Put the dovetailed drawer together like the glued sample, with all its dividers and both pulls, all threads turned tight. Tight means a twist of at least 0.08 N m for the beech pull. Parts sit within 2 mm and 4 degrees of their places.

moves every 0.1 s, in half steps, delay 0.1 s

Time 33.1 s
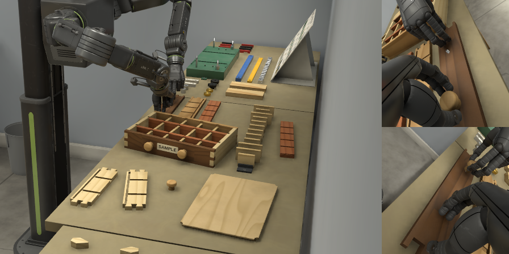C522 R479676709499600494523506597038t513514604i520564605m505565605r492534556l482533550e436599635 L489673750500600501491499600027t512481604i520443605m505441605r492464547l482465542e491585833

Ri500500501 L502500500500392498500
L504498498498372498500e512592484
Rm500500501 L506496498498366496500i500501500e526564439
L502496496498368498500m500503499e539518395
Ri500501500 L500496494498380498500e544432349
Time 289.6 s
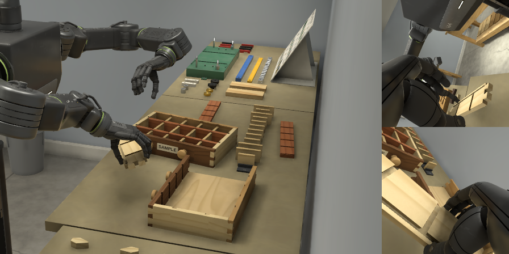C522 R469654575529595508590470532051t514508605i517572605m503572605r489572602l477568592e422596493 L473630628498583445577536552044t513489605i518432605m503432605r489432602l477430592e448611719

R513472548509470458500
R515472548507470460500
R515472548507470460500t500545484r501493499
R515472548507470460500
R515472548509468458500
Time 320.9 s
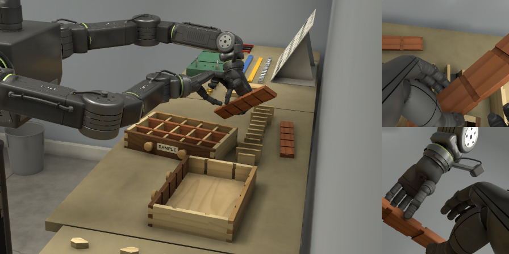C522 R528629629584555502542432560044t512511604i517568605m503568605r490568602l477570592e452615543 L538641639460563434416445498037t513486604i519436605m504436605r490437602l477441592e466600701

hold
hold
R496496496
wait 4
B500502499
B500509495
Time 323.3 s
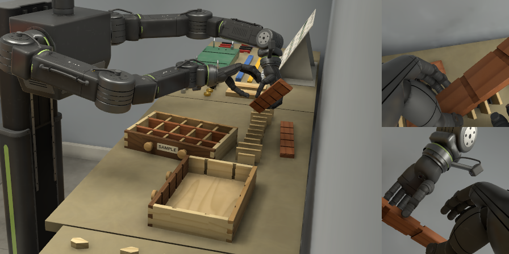C522 R551629649581555480557433547044t512511604i517568605m503568605r490568602l477570592e455615586 L563642656444563447419445520037t512486604i519436605m504436605r490437602l477441592e511600734

hold
hold
hold
hold
hold
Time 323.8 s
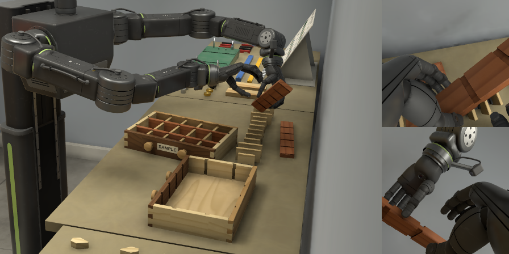C522 R551628648581554479557432546044t512511604i517568605m503568605r490568602l477570592e455615587 L564641656443563447419445521037t512486604i519436605m504436605r490436602l477441592e513600736

R508506500498500500500t500505500i500495500m500495500r500495500l500496500
R518512494496498500500
R536524489492498502500i500495500m500495500r500495500l500496500
R550532487492498502500t500504500i500495500m500495500r500495500l500496500
R548532487494498502500t500504500i500495500m500495500r500495500l500496500 Lt505456481r500507499
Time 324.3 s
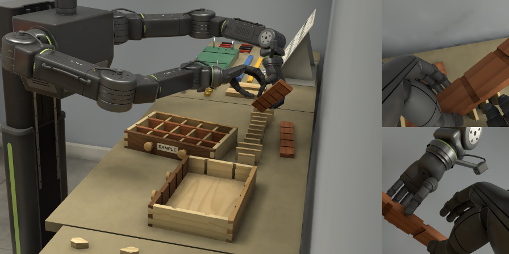C522 R555630648581554478557434548035t512515604i517563605m503563605r490564602l477566592e456615589 L564641656443563447419445521037t512486604i519436605m504436605r490436602l477441592e513600736

R538526489t500504500i500495500m500495500r500495500l500496500
R522516493t500504500i500495500m500495500r500495500l500496500
Rt500504500i500495500m500495500r500495500l500496500
Rt500504500i500495500m500495500r500495500l500495500
Rt500504500i500495500m500495500r500495500l500495500
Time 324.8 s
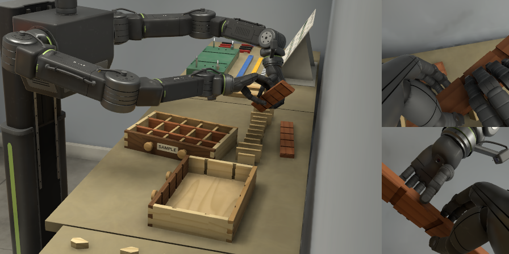C522 R563636647581555478558436550022t512520604i517556605m503555605r490556602l477559592e457617594 L564641656443563447419445521037t513486604i519436605m504436605r490437602l477441592e513600736

Rt500504500i500494500m500495500r500495500l500494500
Rt500504500i500494500m500495500r500495500l500494500
Rt500504500i500494500m500495500r500495500l500494500
Rt500505500i500499500r500495500l500494500
Rt500501500i500499499m500499499r500494500l500494500
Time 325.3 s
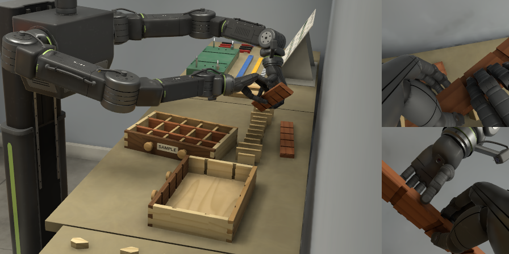C522 R563636647581555478558435550010t513526605i517549606m503549606r490549602l477551592e458617594 L564641656443563447419445521037t513486604i519436605m504436605r490437602l477441592e513600736

Rt502517494i499489496m500496497r500497499l500494500
Rt504532484i499481491m501491495r501495498 L496498498t501476494i499513497m500508498r500503500
Rt506541474i499476487m501488494r501493497l501497499 Lt499500500i500500501m500500501r500500501
Rl502496499 Lt500501500i500499500m500499500r500499500l500499500
Ri499476488 Lt500501500i501498500m500498500r500498500l500498500
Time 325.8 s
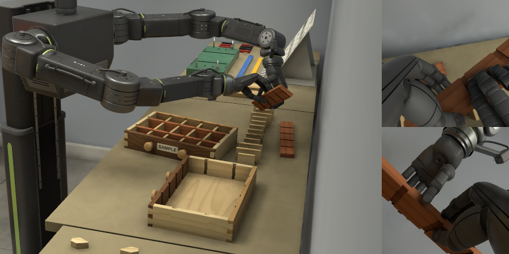C522 R563636647581555478558436550006t513528604i517546605m504546604r490546603l476545592e458617594 L564641656443563447419445521039t514487605i518436606m503436606r490437602l477441592e513600736

L496498500t500501499i500498499m500498499r500498499l500497500
Ri499475487r501494497l501497499 Lt500501500i500497500m500497500r500497500l500496500
L498494502t500508499i500493500m500492500r500491500l500488500
L504488508t500509500i500490500m500489500r500488500l498483499
L512478516t499506500i499493500m500493500r500492500l500486498
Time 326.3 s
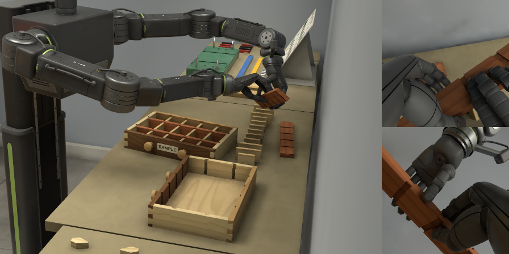C522 R563636647581555478558436550005t515529604i517548606m504546605r490544602l477542592e458617594 L564641656443563447419445521048t513491604i518431606m503431606r490432602l477435592e513600736

R496498496t502538476i499472485r500497499 L519468526502502496500i499498500m500498500r500498500l500495499
R490500488502502502500 L517466532504506492500t500499500m500501500
R479502475504506508500e491488476 L505470534506512484500t500499500l500501501
R463506451510510516500t500537477i499472484r501496498e485484456 L489482532507518478500
R446510425515516524500e472482435 L471494527511526472500
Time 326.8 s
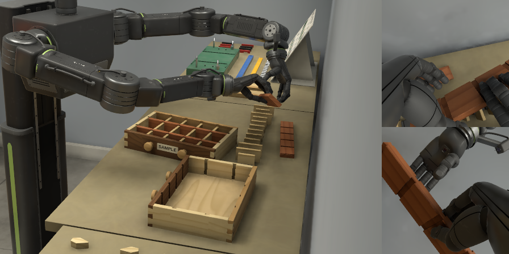C522 R562636645580556478559436549004t516530603i517549606m504546605r489543602l477541591e457617593 L567636661444566450418448523059t513497604i518425606m503425606r490425602l477423591e512598736

R431514406519520530500e462476419 L457504525513530466500
R423516394521524533500 L451510521515530464500
R419518388523524535500 L447512521515530464500
R417520386523526537500 L447512521515532464500
R415518382523526537500e436470420 L447512521515532464500
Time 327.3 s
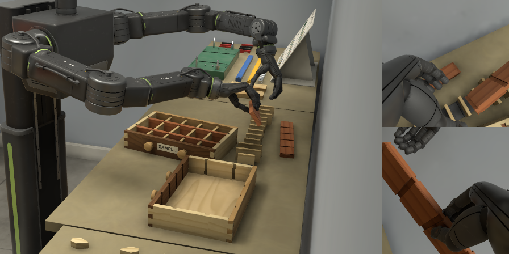C522 R549640627564573476576444532004t516530604i517548606m504546605r490543602l477541591e449613577 L560638667454582466413465535059t513497604i518425606m503425605r490425602l477423591e508598746

R415520382523526539500t499537477m500490495 L447512523515532464500
R415520382523526539500 L447512523513532464500
R417520382523526539500 L447514523513532464500
R417520382523526539500e426476442 L447514521513532464500e471500543
R417520380525526537500e423476446 L445514522515532464500
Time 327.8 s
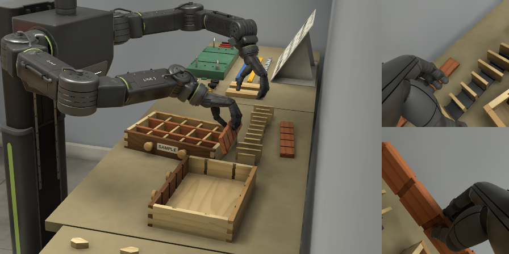C522 R532645603538590480593463509005t516530604i517548606m504546605r490543602l477541591e435608561 L551641672472595484416483552059t513497604i518425606m503425606r490425602l477423591e503599756

R417522382525526537500t498537477e427478454 L447514521515530464500
R417524382523526537500e429484460 L451512519513528466500
R425528394521522535500e437488468 L458510517511524472500
R435532408519520530500 L468508513507518480500
R452534433515514522500t498537477i498472484l502499499 L478504509506512488500
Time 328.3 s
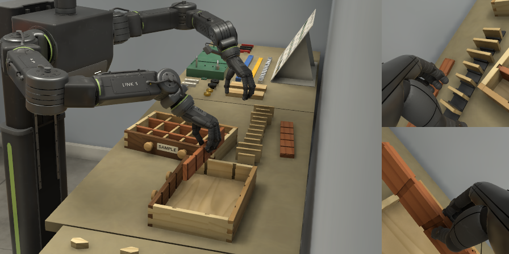C522 R515650580511599491599488488005t515530604i517548606m504546605r490543602l477541591e420604551 L542644677494600497426498567059t513497604i518425606m503425605r490425602l477423591e497599763

R471532457508510514500 L488502504
R483524478
R492514490
hold
hold
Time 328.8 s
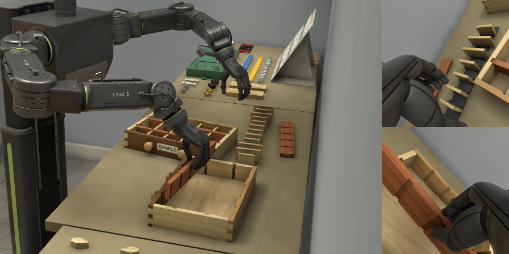C522 R509656571500600498598500481005t515529604i518548606m504546605r490543602l478541591e415606549 L539645678500600500429500571059t513497604i518425606m503425605r490425602l477423591e495600765

hold
R496500500500496498500
R496502502498494496500t497537476l502499499
R494504502496488492500
R494506502496484490500
R494508500496484490500
